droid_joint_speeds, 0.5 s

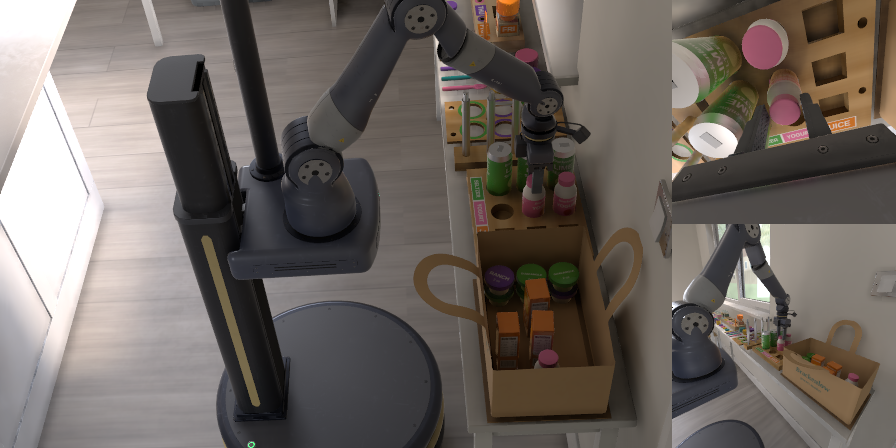R joints -8 41 90 0 49 9, 505 65 115, -1 -1 -100, 0 -100 1, 40. Torso joints 497. Base. Camera 257 -1338 1468, -9 69 -72, 99 2 -11

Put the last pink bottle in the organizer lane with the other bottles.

[0.12, -0.23, -0.03, 0.00, 0.26, -0.13, 0.64, 0.000, 0.000, 0.000, 0.000]
